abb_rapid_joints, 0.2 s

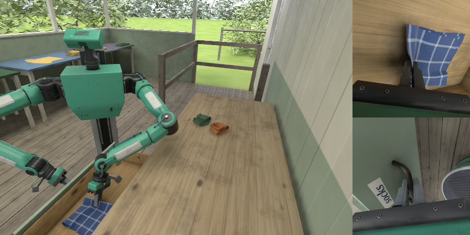R joints 75 60 -121 118 -110 7 90, 445 -151 684, 23 74 -64, -39 -53 -75, 10. L joints 75 17 -107 95 54 -56 144, 574 -39 668, 30 -24 -92, 74 -56 38, 3. Torso joints 535. Base. Camera 1298 106 1493, -84 28 -47, 31 95 3
T_ROB_R: MoveAbsJ [75.2,59.5,-121.2,118.4,-110.4,6.7,89.6], vmax, fine, tool0;
T_ROB_R: g_MoveTo 9.7;
T_ROB_L: MoveAbsJ [75.1,17.5,-106.7,94.8,54.0,-55.7,143.9], vmax, fine, tool0;
T_ROB_L: g_MoveTo 3.3;
Set_torso [534.6];
Set_base [0.0,0.0,0.0];

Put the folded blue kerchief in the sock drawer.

T_ROB_R: MoveAbsJ [75.4,59.9,-121.3,118.5,-110.1,6.6,89.6], vmax, fine, tool0;
T_ROB_R: g_MoveTo 0.0;
T_ROB_L: MoveAbsJ [75.1,17.4,-106.7,94.6,54.1,-55.7,143.8], vmax, fine, tool0;
T_ROB_L: g_MoveTo 25.3;
Set_base [0.1,0.0,0.0];
